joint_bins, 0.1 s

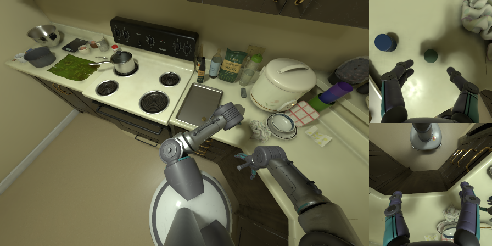R joints 140 -6 53 97 -33 -57 -23, 273 41 224, 0 0 -100, 0 100 0, 83, tips 0 -50 96, 8 49 97, -8 49 97. L joints 106 6 -15 67 36 -20 62, 474 293 61, 38 8 -92, 20 -98 0, 49, tips 0 31 96, 8 -30 97, -8 -30 97. Torso joints 458. Camera 7 60 765, 19 44 -88, 92 -40 0

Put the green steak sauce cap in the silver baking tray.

128 128 128 128 128 128 128 255 128 128 128 128 128 128 128 128 128 115 128 126 111 128 123 132 152 128 128 128 128 128 128 128 128 128 128
